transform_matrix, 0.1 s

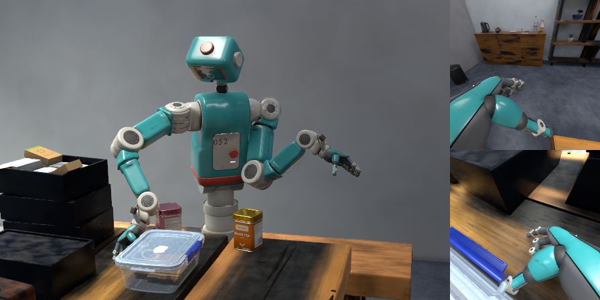R 390 -372 29, 78 -5 -63, -39 -82 -42, 48, tips 10 -8 80, 10 70 80, 4 29 49, -6 26 44, -14 25 39. L 355 293 197, 77 -3 -63, -2 -100 1, 63, tips 10 8 81, 14 -69 82, 3 -70 83, -8 -70 80, -19 -69 68. Camera 2145 -579 706, -94 26 -22, 27 96 -2
right matrix: 0.495 -0.388 0.777 0.390 -0.567 -0.822 -0.049 -0.372 0.658 -0.417 -0.627 0.029; gripper: 0.048; thumb: 0.010 -0.008 0.080; index: 0.010 0.070 0.080; middle: 0.004 0.029 0.049; ring: -0.006 0.026 0.044; little: -0.014 0.025 0.039
left matrix: 0.634 -0.023 0.773 0.355 -0.005 -1.000 -0.026 0.293 0.774 0.012 -0.633 0.197; gripper: 0.063; thumb: 0.010 0.008 0.081; index: 0.014 -0.069 0.082; middle: 0.003 -0.070 0.083; ring: -0.008 -0.070 0.080; little: -0.019 -0.069 0.068

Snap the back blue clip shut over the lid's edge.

right matrix: 0.495 -0.388 0.778 0.392 -0.568 -0.822 -0.049 -0.378 0.658 -0.417 -0.627 0.032; gripper: 0.047
left matrix: 0.633 -0.023 0.773 0.355 -0.004 -1.000 -0.026 0.293 0.774 0.013 -0.633 0.197
